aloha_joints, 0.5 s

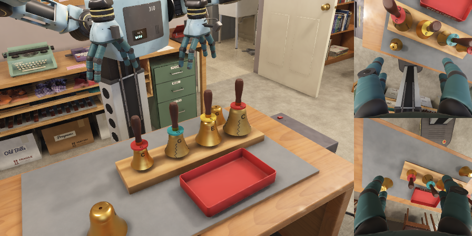R joints 14 116 5 128 -58 90 126, 329 -325 350, 0 0 -100, 0 100 0, 112, tips 19 -66 131, 19 66 131, -19 66 131, -19 -66 131. L joints 102 10 -85 91 -78 97 -8, 407 -38 314, 0 0 -100, 0 -100 0, 112, tips 19 66 131, 19 -66 131, -19 -66 131, -19 66 131. Torso joints 704. Base. Camera 976 -742 599, -61 62 -49, 74 67 -6
[1.784, 0.181, -1.487, 1.589, -1.357, 1.688, -0.142, 1.00, 0.019, 0.066, 0.131, 0.019, -0.066, 0.131, -0.019, -0.066, 0.131, -0.019, 0.066, 0.131, 0.242, 2.021, 0.093, 2.230, -1.011, 1.563, 2.192, 1.00, 0.019, -0.066, 0.131, 0.019, 0.066, 0.131, -0.019, 0.066, 0.131, -0.019, -0.066, 0.131, 0.704, 0.000, 0.000, 0.000]

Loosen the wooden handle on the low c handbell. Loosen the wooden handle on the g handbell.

[1.791, 0.181, -1.482, 1.609, -1.353, 1.689, -0.121, 1.00, 0.019, 0.066, 0.131, 0.019, -0.066, 0.131, -0.019, -0.066, 0.131, -0.019, 0.066, 0.131, 0.297, 2.008, 0.060, 2.249, -1.013, 1.579, 2.198, 1.00, 0.019, -0.066, 0.131, 0.019, 0.066, 0.131, -0.019, 0.066, 0.131, -0.019, -0.066, 0.131, 0.704, 0.031, 0.006, 0.000]
